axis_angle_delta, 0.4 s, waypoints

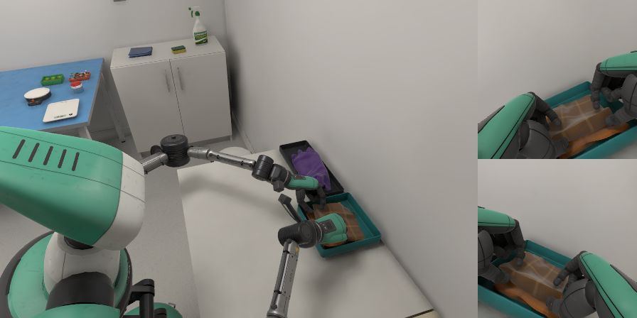R 734 23 57, 27 34 -90, 96 2 29, 10, tips 15 29 124, 15 64 125, 6 44 72, -10 40 66, -22 39 60. L 734 113 59, 27 -34 -90, -95 2 -30, 10, tips 15 -29 124, 15 -65 125, 6 -43 74, -10 -40 66, -22 -39 60. Base. Camera 374 -477 802, 16 76 -63, 97 -24 -5

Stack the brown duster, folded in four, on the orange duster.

right position: -1.2 -0.2 0.7; gripper: 1.1; thumb: 0.0 0.0 0.0; index: 0.0 0.1 0.0; middle: 0.0 0.0 0.1; ring: 0.0 0.0 0.0; little: 0.0 0.0 0.0
left position: -1.3 0.1 0.5; rotation: -0.41 -0.26 -0.87 0.1; gripper: 1.0; thumb: 0.0 0.0 0.0; index: 0.0 0.0 0.0; middle: 0.0 0.0 0.0; ring: 0.0 -0.1 0.0; little: 0.0 0.0 0.0
base: 0.0 0.0 0.0
